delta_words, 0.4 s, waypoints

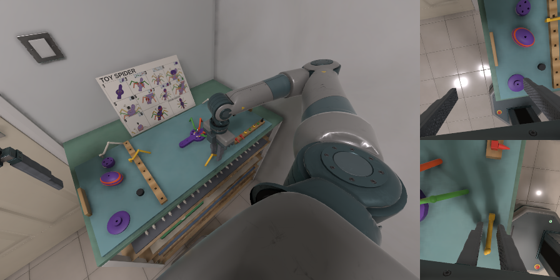R 29 545 380, -2 100 -2, 63 0 -77, 27. L -432 349 114, 0 100 0, 78 0 63, 128. Base. Head -39 49. Camera 1383, 0 76 65, 100 0 0

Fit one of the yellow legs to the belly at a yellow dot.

R right 0 tipaway 0 close 27 L right 0 B500500500 E501500
